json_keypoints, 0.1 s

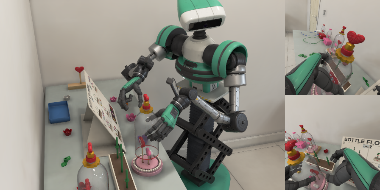R 572 100 243, 25 63 -74, 93 -37 0, 45, tips 15 17 124, 24 77 125, 6 77 125, -10 40 66, -22 39 60. L 590 223 201, 60 -53 -59, -66 -75 0, 96, tips 17 9 124, 22 -106 123, 3 -102 123, -14 -99 122, -28 -110 98. Base. Camera 1321 1070 896, -57 -69 -44, -77 64 0
{"right": {"points": [542.3, 24.1, 331.1, 541.4, 111.5, 242.7, 602.3, 87.6, 242.6], "thumb": [15.2, 16.7, 124.2], "index": [23.7, 77.1, 125.4], "middle": [6.0, 77.2, 125.1], "ring": [-9.9, 40.3, 66.0], "little": [-21.6, 39.2, 59.8]}, "left": {"points": [517.4, 286.8, 272.5, 551.5, 179.3, 201.5, 628.3, 266.2, 201.4], "thumb": [17.1, 8.7, 123.7], "index": [22.5, -105.7, 123.0], "middle": [3.5, -102.2, 123.4], "ring": [-13.9, -99.2, 121.9], "little": [-28.0, -110.2, 98.0]}, "base": [0.0, 0.0, 0.000]}

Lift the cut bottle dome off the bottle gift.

{"right": {"points": [542.6, 23.9, 331.4, 541.2, 111.6, 243.0, 603.0, 87.4, 242.9], "thumb": [15.4, 16.6, 124.2], "index": [23.8, 77.3, 125.4], "middle": [6.0, 77.4, 125.1], "ring": [-9.4, 40.3, 65.8], "little": [-21.2, 38.9, 60.4]}, "left": {"points": [517.7, 286.9, 332.0, 556.2, 184.5, 261.0, 624.1, 261.2, 261.1], "thumb": [17.0, 0.9, 125.4], "index": [22.6, -103.7, 124.1], "middle": [3.7, -99.5, 123.9], "ring": [-13.8, -95.9, 122.5], "little": [-27.8, -110.3, 97.9]}, "base": [-0.2, -0.1, 0.000]}
